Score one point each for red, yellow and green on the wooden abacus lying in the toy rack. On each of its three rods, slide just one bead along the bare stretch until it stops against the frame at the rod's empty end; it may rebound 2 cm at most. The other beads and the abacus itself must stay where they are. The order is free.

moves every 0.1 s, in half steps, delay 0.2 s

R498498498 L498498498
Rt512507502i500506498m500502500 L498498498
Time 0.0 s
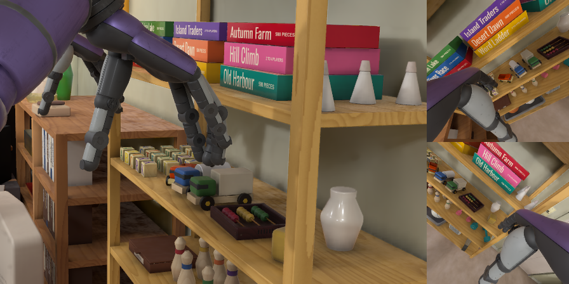C510 R478551522500600500589500546168t526482716i537682718m507683719r478684713l451681680e417544409 L416554700500600500411500454168t526519716i537318718m507317719r478316713l451319680e290537735

Rt564546501i503526488m500516498r499507498l499501499
Rt599598476i506549471m500540492r498521493l495508495
Rt581638440i509557458m501559479r494551475l489518487
Rt510642420i506538468m501560465r493549471l483532473
Rt466597441m501530479r494538471l485528474
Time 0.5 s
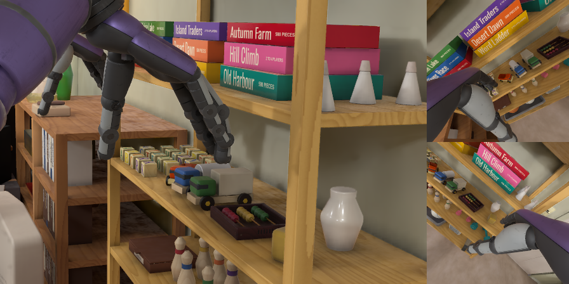C510 R478551522500600500589500546119t633584690i543728693m507729709r475714702l446687677e417544409 L416554700500600500411500454168t526519716i537318718m507317719r478316713l451319680e290537735

Rt466543475i501509490m500516485r497516486l491513487
Rt486509496i499504496m500502497l496504496
Rt498485512i489465526m498459526r501484514
Rt490461521i483403546m499374531r504413537l504456526
Rt472439518i487372534m502331469r510343499l519387516
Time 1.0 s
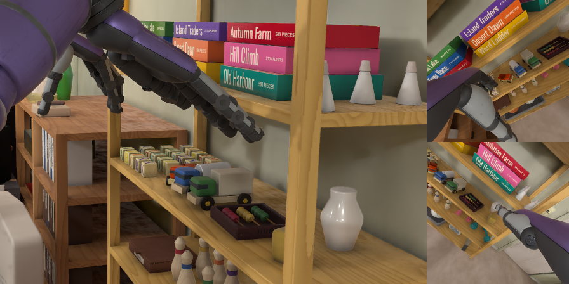C510 R478551522500600500589500546041t600675638i541733689m507750695r470745680l431711655e417544409 L416554700500600500411500454168t526519716i537318718m507317719r478316713l451319680e290537735

Rt451428499i498395505m504378418r511355428l528369460
R498498500t454440491i502446494m503453431r508426409l520417427
Rt472466489l513479442
Rt488491492i500495499m501499496r501499485
Rt494498495i501494498m501499496r500500496l501501493
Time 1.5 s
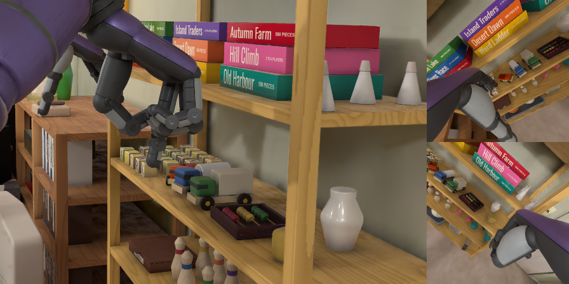C510 R478551522500600499589500546000t544580647i529590720m510577637r483570620l461566612e417544409 L416554700500600500411500454168t526519716i537318718m507317719r478316713l451319680e290537735

R500504508502500498500t495498497m500499496l500501498
R503512524502502496500i500497499m500499496
R509528542504504494500i500499500m500500496l500500499
R514540559503504492500
R518548571505504488500
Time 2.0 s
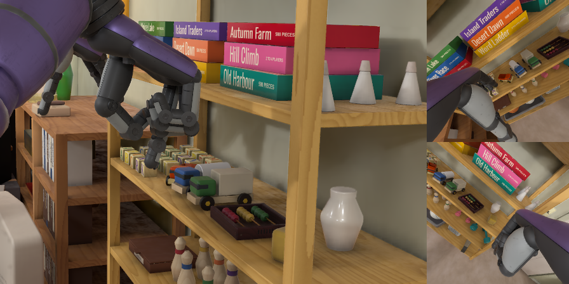C510 R480554527502600501590497544000t537578641i530583718m511576631r483570616l461568605e418545410 L416554700500600500411500454168t526519716i537318718m507317719r478316713l451319680e290537735

R519550579507504486500
R517552581507506486500
R519552583507506488500e527528552
R521552585507504488500e525524553
R523548585507504486500
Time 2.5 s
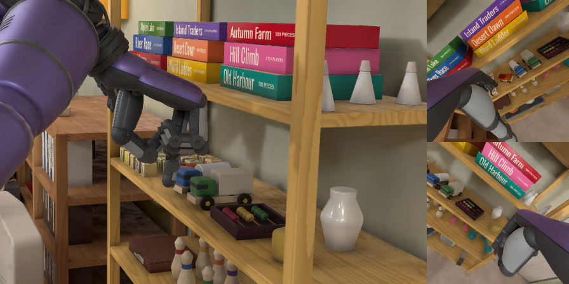C510 R486568548512599505591487540000t537578641i530583718m511576630r483570616l461568604e424551421 L416554700500600500411500454168t526519716i537318718m507317719r478316713l451319680e290537735

R523546585509506485500
R523544587509506485500
R526542589507504486500
R528540588507504486500
R530534588507504486500e521530581
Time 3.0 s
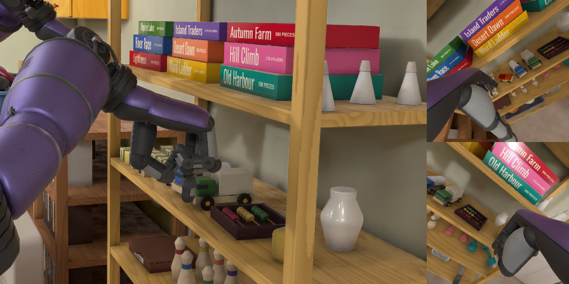C510 R494581571522597508591476534000t537578641i530583718m511576630r483570616l461568604e430556437 L416554700500600500411500454168t526519716i537318718m507317719r478316713l451319680e290538735

R531532588507506484500e517528581
R534526590507506484500e515528587
R536524592507504484500e512530589
R538524590507504486500e510530592
R540522592507504486500e506530594
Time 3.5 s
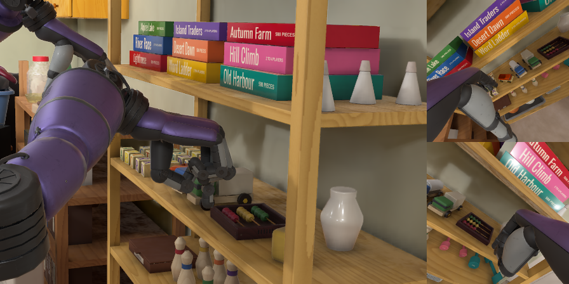C510 R504589595532594510589466529000t537578641i530583718m511576630r483570616l461568604e434560458 L416554700500600500411500454168t526519716i537318718m507317719r478316713l451319680e289537735

R537516586507504486500e502530592
R535512578507504486500e499526586
R528508562505504486500e496524572
R521508549505502488500e496526560
R516502535505502490500e497520542
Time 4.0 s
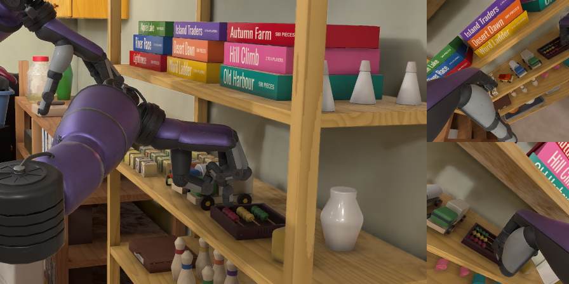C510 R515594617540591510588459525000t537578641i530583718m511576630r483570616l461568604e435563480 L416554700500600500411500454168t526519716i537318718m507317719r478316713l451319680e290537735

R509500521
R505500510
hold
hold
hold
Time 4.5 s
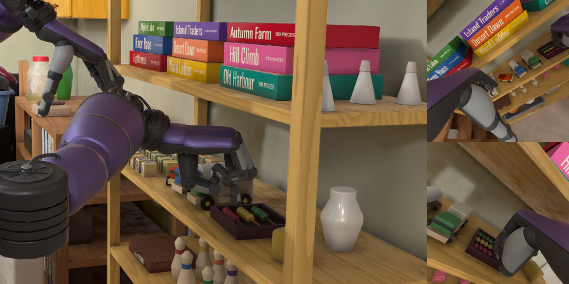C510 R518595622543589511586455523000t537578641i530583718m511576630r483570616l461568604e434564485 L416555700500600500411500454168t526519716i537318718m507317719r478316713l451319680e290538735

hold
hold
hold
R496494498
hold
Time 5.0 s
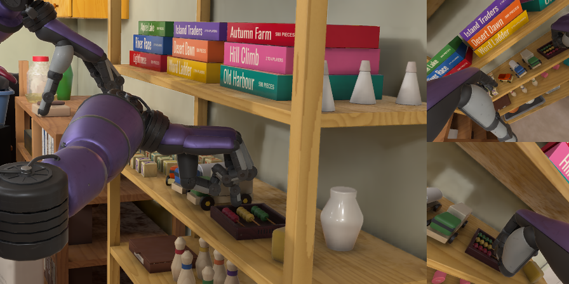C510 R518595622544589512586455523000t537578641i530583718m511576630r483570616l461568604e434564485 L416554700500600500411500454168t526519716i537318718m507317719r478316713l451319680e290538735

hold
hold
R498514500
R498528502
R498530502
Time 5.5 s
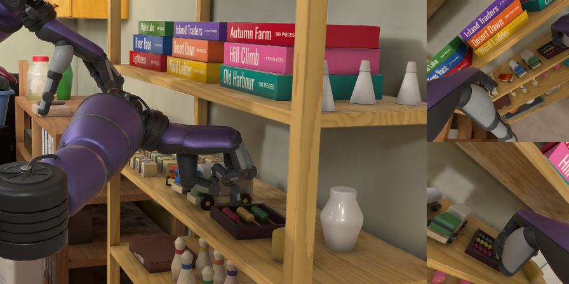C510 R518596622544589512586455523000t537578641i530583718m511576630r483570616l461568604e434564484 L416554700500600500411500454168t526519716i537318718m507317719r478316713l451319680e290538735

R500520500
R498504494
R499500488
R506500474
R513502457500500500500e500508474
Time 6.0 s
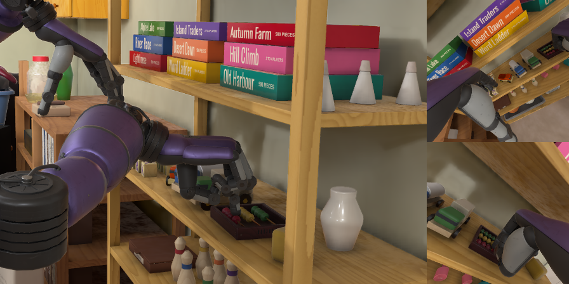C510 R518601622544589512586454523000t537578641i530583718m511576630r483570616l461568604e434568483 L416554700500600500411500454168t526519716i537318718m507317719r478316713l451319680e290538735

R517498447e502504464
R515496445
R515498447
R515500453
R510496465
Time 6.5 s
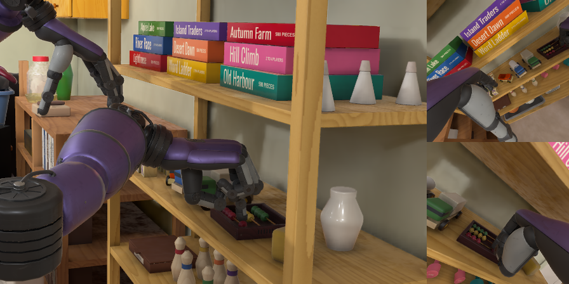C510 R522601609545589512586454523000t537578641i530583718m511576630r483570616l461568604e435568471 L416554700500600500411500454168t526519716i537318718m507317719r478316713l451319680e290538735

R505492476
R503494486
R502494492
R500484502
R499472514i500501500e500492532
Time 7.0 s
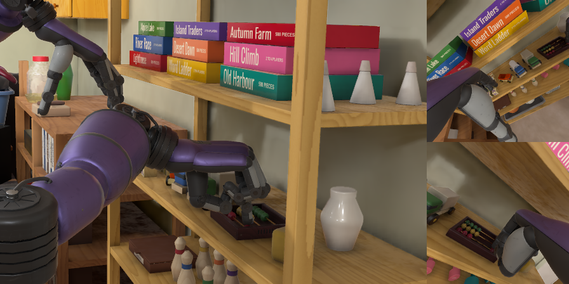C510 R524600603544589512586454523000t537578641i530583718m511576630r483570616l461568604e435568466 L416554700500600500411500454168t526519716i537318718m507317719r478316713l451319680e290538735

R503470546e500486566
R507476576i500501500e498490598
R506494594i500499500e495500615
R506504590i500498500e491508607
R504514558i500499500
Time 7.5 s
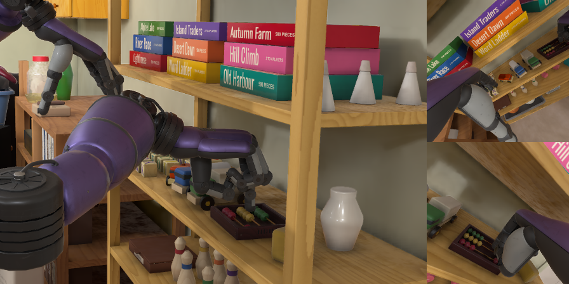C510 R526595617542590511587456523000t536578641i530584718m511576630r483570616l461568604e434564481 L416555700500600500411500454168t526519716i537318718m507317719r478316713l451319680e290537735

R500516526
R498518504i500501500
R500518498
R500512494
R499502490
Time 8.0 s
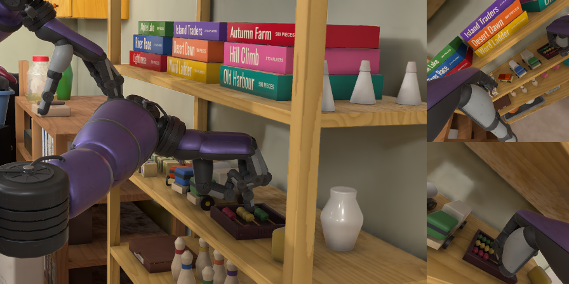C510 R527600625544589511586455523000t536577641i531581717m511576630r483570616l461568604e434566489 L416554700500600500411500454168t526519716i537318718m507317719r478316713l451319680e290538735

R506504474i499504501
R514502459e503508480
R517498447i499503501
R515494447
R515496449
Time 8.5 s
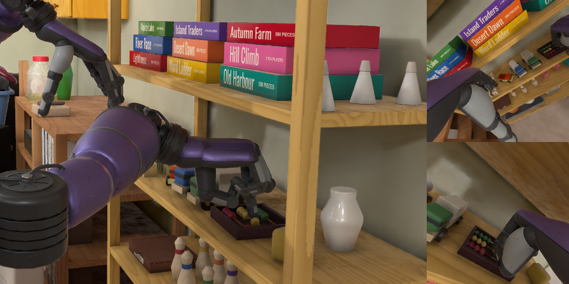C510 R529601618545589512586454523000t536577641i530581717m511576630r483570616l461568604e434567481 L416555700500600500411500454168t526519716i537318718m507317719r478316713l451319680e290538735

R513498453
R510498463
R506494474e500502498
R501494488
R502492492
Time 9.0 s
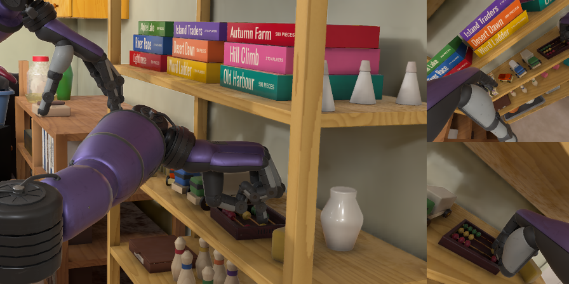C510 R533601607544589513586454523000t536577641i530582717m511576630r483570616l461568604e435568471 L416554700500600500411500454168t526519716i537318718m507317719r478316713l451319680e290538735

R500486502
R501474514i500502501
R503470546
R505474576i500501500e494488603
R506490594e487494615
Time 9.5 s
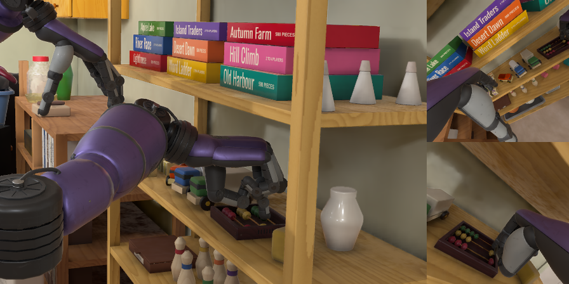C510 R534596610544589512586455523000t536577641i530584718m511576630r483570616l461568604e435565476 L416554700500600500411500454168t526519716i537318718m507317719r478316713l451319680e290538735

R506502590e485504613
R502514558i500499500
R499520524
R500520504i500499500
R500514498
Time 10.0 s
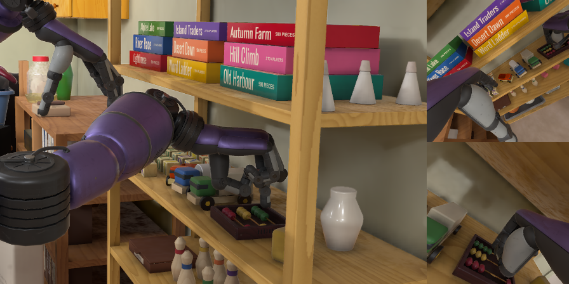C510 R535598628543590510587456523000t536577641i530584718m511576630r483570616l461568604e433563496 L416555700500600500411500454168t526519716i537318718m507317719r478316713l451319680e290538735

R498508496i500501500
R501504490
R506504474
R511504457i499503501
R515502447i499504501e504510474
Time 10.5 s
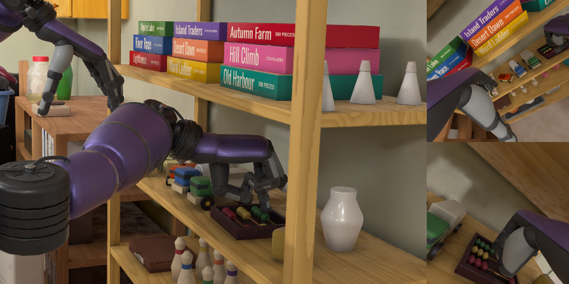C510 R536600626545589512586454523000t536577641i531582717m511576630r483570616l461568604e433566492 L416554700500600500411500454168t526519716i537318718m507317719r478316713l451319680e290538735

R517502445e502510468
R515502449e503508476
R515502453i499504501
R512500463i499505502
R507498476
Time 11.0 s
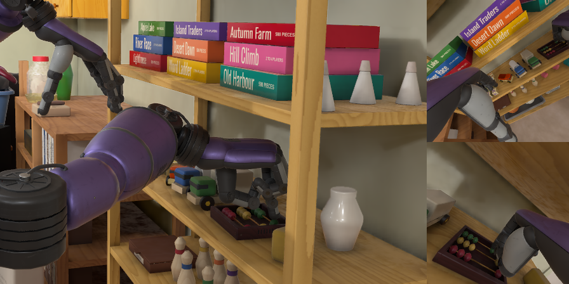C510 R541600613545588512585453523000t536577641i530582717m511576630r483570616l461568604e435566479 L416554700500600500411500454168t526519716i537318718m507317719r478316713l451319680e290538735

R503498486
R500494492i500499500
hold
Ri500497499
Ri500499500
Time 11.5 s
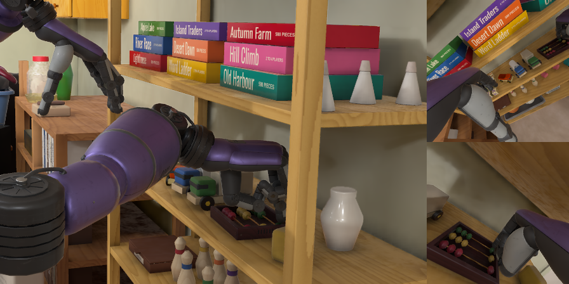C510 R542600609544589512586454523000t536577641i530585718m511576630r483570616l461568604e435566476 L416554700500600500411500454168t526519716i537318718m507317719r478316713l451319680e290538735

hold
hold
R498488500i500498499
R496476498i500497499
R482460493500500496500i500499500
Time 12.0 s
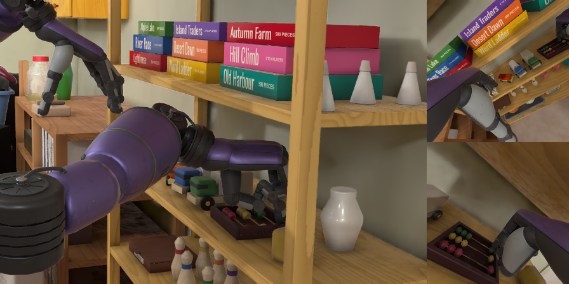C510 R542600609544589512586454523000t536577641i530584718m511576630r483570616l461568604e435566477 L416554700500600500411500454168t526519716i537318718m507317719r478316713l451319680e290538735

R463452486502500494500i500501501
R438460476e500496474
R418474467500500498500e500498464
R406486464e500504466
R402494464496500506500e498504470
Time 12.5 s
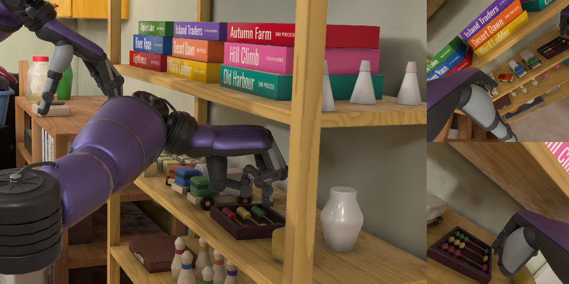C510 R530590604549586514583449522000t536577641i530584718m511576630r483570616l461568604e435564467 L416554700500600500411500454168t526519716i537318718m507317719r478316713l451319680e290537735

R402500464e499502476
R406498464495500510500e499500482
R410498465e499498488
R422498471493500510500e500496496
R441498478e500498504
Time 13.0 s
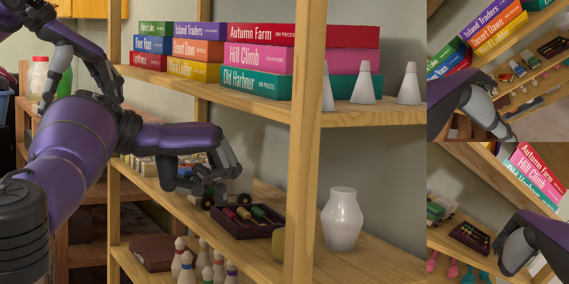C510 R505588595548586515583449522000t536577641i530584718m511576630r483570616l461568604e434564455 L416554700500600500411500454168t526519716i537318718m507317719r478316713l451319680e290538735

R459498484e501498510
R480500493
R492500497496500506500
hold
hold
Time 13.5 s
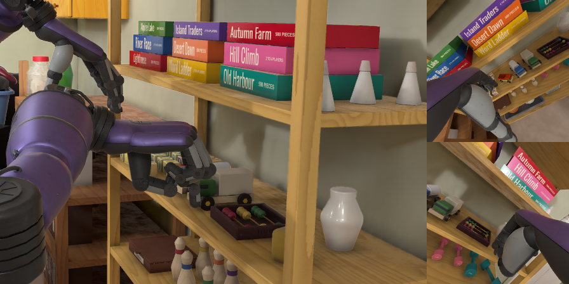C510 R495589592546588513585453523000t536577641i530584718m511576630r483570616l461568604e433563453 L416554700500600500411500454168t526519716i537318718m507317719r478316713l451319680e290537735

hold
hold
R498498500
hold
hold
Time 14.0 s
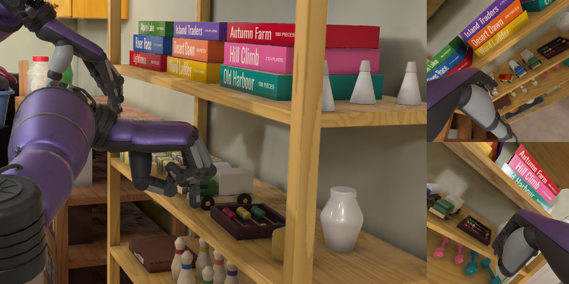C510 R495589591544589512586454523000t536577641i530584718m511576630r483570616l461568604e434562453 L416554700500600500411500454168t526519716i537318718m507317719r478316713l451319680e290538735

hold
hold
hold
hold
hold
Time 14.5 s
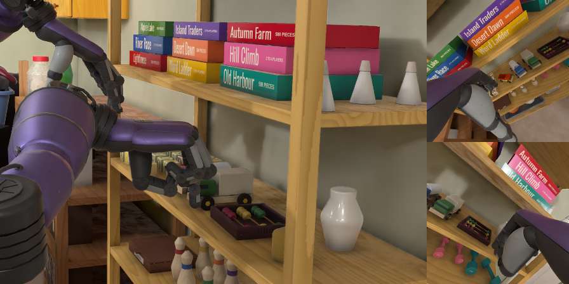C510 R495588592544589512586454523000t536577641i530584718m511576630r483570616l461568604e434562453 L416554700500600500411500454168t526519716i537318718m507317719r478316713l451319680e290537735

hold
hold
hold
hold
hold
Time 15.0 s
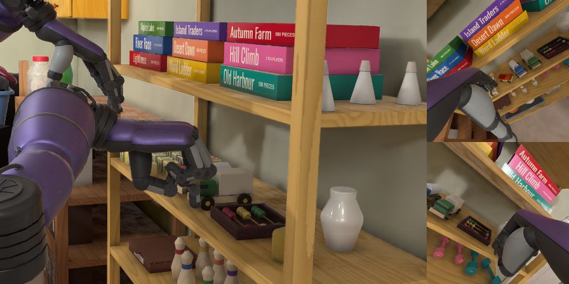C510 R495589592544589512586454523000t536577641i530584718m511576630r483570616l461568604e434562453 L416554700500600500411500454168t526519716i537318718m507317719r478316713l451319680e290538735

done
